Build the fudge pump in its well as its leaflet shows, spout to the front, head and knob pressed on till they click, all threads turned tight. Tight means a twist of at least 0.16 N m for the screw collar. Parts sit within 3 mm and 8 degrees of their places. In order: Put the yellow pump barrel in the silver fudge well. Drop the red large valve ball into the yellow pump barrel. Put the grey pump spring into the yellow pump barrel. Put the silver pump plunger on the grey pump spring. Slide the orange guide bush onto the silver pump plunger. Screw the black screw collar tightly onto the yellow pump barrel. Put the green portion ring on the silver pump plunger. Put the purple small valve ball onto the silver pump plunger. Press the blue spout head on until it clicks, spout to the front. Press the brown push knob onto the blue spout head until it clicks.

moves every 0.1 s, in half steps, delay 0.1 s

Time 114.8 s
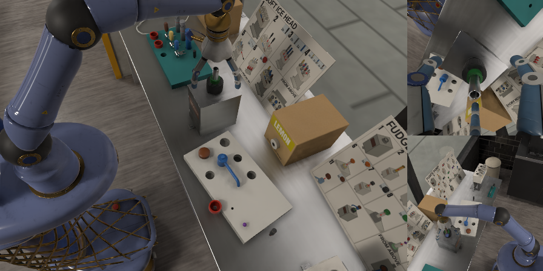C558 R513655401501600500587499549131t500430647i565538647m436538647e444581360

R506430467t500503500i490494500m509494500
R512444437499498501500t500503500i490494500m509494500
R519474416t500505500i489494500m510494500
R520504406500498500500t500507500i489494500m510494500
R520522403500496500500t500508500i489494500m510494500
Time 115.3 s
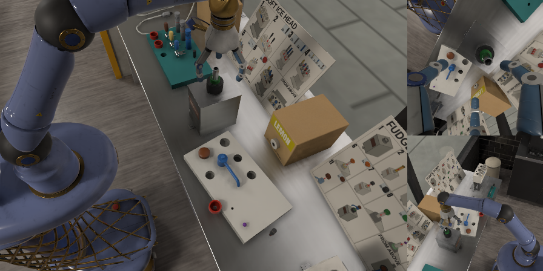C558 R516640389501600500586499550103t500438647i550529647m450529647e442578354

R520530403t500508500i489494497m510494499
R522536407499498501500t500508500i490494493m510494495
R520540409499498501500t500508500i490494490m510494491
R519544410499498499500t500508500i489494489m511494487
R516546410499496499500t500510494i490494492m510495490
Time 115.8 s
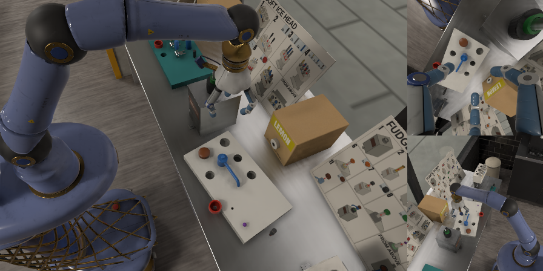C558 R521649363500600500585500553069t500450647i533519640m465520642e443577344

R517548412t500512490i491495495m510495494
R519552413500498500500t500512488i492495499m509495499
R518554415500498500500t500512491i495497500m505497500
R516554416499498499500t500509495i496498500m504497500
R518556417499498499500t500507498i497498500m503498500
